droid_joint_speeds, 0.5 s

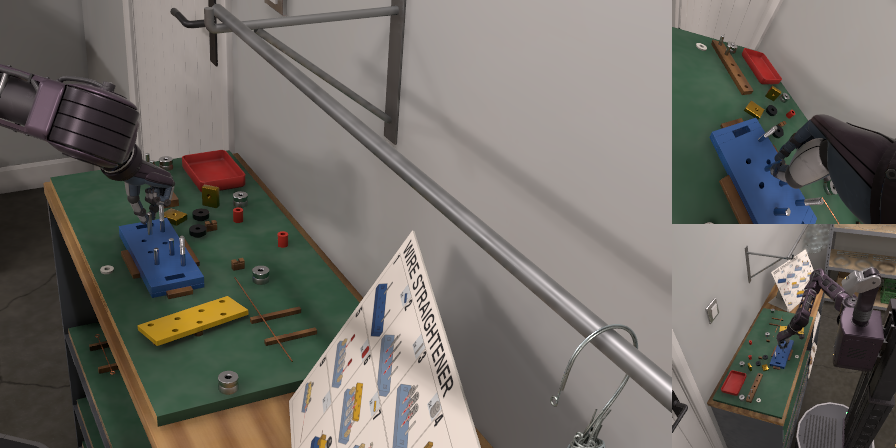R joints 90 62 -124 138 23 -57 83, 385 -150 96, 0 0 -100, 95 31 0, 0, tips 12 30 104, 15 45 105, 5 38 53, -8 35 48, -18 34 43. Torso joints 673. Base. Camera -47 -1505 841, 44 76 -47, 87 -48 3

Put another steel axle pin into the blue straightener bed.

[-0.20, 0.10, 0.10, -0.02, -0.13, 0.00, -0.01, 1.00, 0.000, 0.000, 0.000, 0.000, 0.000, 0.000, 0.000, 0.000, 0.000, 0.000, 0.000, 0.000, 0.000, 0.000, 0.000, 0.003, 0.000, 0.000, 0.000]
